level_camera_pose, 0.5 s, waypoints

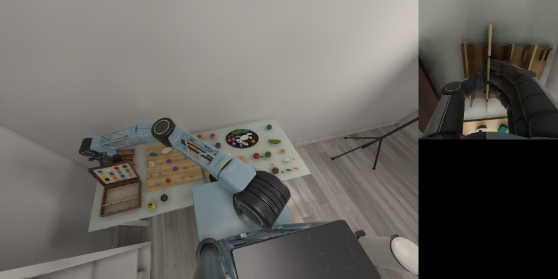R -661 949 394, -1 100 4, -11 -4 99, 0, tips 0 -12 176, 30 10 178, 0 10 178, -30 10 178. Base. Head -12 57. Camera 984, 0 84 54, 100 0 0
R335737348499600504489496599000t500500500i500500500m500500500r500500500 B500500500 E500500

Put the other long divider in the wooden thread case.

R335733349t500530483i500485493m500484493r500483492
